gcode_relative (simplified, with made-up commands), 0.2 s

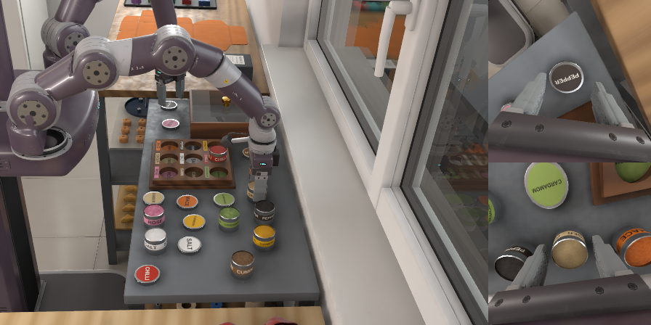R 570 -128 37, -1 1 -100, 0 100 1, 68. L 338 381 35, 0 0 -100, 70 71 0, 70. Base. Camera 376 -1296 893, 11 83 -55, 99 -9 6

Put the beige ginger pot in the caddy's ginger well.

T1 G91 G1 X0.0 Y0.0 Z0.0 A0.0 B0.0 C0.0 S28.4
